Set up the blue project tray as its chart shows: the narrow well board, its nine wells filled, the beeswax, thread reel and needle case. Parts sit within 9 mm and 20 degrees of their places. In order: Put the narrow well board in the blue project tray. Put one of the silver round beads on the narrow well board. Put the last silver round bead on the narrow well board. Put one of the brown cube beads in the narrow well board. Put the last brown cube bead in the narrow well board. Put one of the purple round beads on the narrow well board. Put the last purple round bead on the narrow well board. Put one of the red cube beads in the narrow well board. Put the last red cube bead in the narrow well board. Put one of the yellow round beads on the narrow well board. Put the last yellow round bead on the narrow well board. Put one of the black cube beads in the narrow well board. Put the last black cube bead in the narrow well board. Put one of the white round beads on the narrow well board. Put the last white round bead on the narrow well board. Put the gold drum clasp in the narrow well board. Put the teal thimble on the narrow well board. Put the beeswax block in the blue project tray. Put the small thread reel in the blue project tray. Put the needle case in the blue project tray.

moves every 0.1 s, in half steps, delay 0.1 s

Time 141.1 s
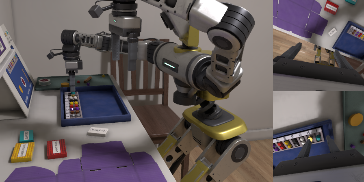C520 R433611558500600500482500598052e461573622 L490557452500600500462500592110e551528424

R488482528500536500500e511486515
R485490532500536500500 Le503496503
R484494533500536500500
R484496533500536500500
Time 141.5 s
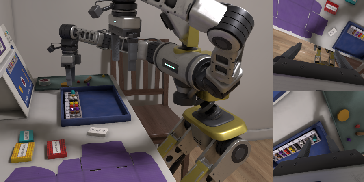C520 R431606563500600500507500600052e463570625 L490557452500600500461500592110e552528425

R484500533500536500500
R483500533500536500500
R483500533500536500500
R484500533500534500500
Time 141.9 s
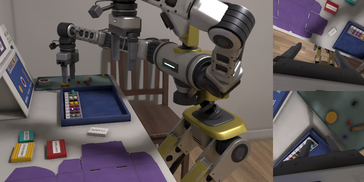C520 R427606570500600500533500594052e466571628 L490557452500600500462500592110e552527425

R484500533500536500500
R484500533500536500500
R484500533500536500500
R484502533500536500500
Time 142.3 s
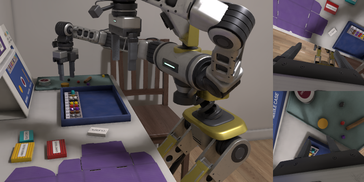C520 R424606577500600500557500582052e468571631 L490557452500600500462500592110e552527425

R484504533502536500500
R484506533502532500500
R485510532500528500500
R489516520500520502500
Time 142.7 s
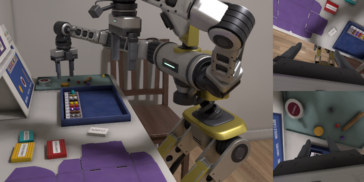C520 R420607584500600500576500565052e470572633 L490557452500600500461500592110e552527425

R496520509500510502500
R500516502
R500510502
hold
